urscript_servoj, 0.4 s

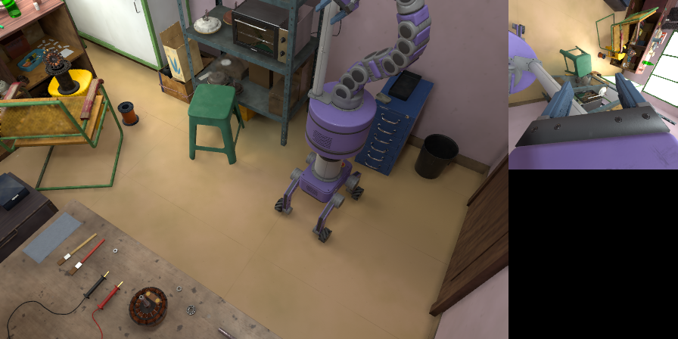R joints -89 -15 -8 18 33 37 69, -144 97 867, -23 63 -74, -50 58 64, 76. Torso joints 72. Base. Camera -1368 -564 1653, 46 39 -80, 64 -77 -1
servoj([-1.5455, -0.2646, -0.1450, 0.3171, 0.5755, 0.6408, 1.1967])
rq_move(49)
set_torso([0.072])
set_base([0.000, 0.000, 0.0000])

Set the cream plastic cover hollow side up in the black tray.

servoj([-1.5860, -0.3151, -0.0566, 0.3350, 0.3029, 0.6440, 1.0533])
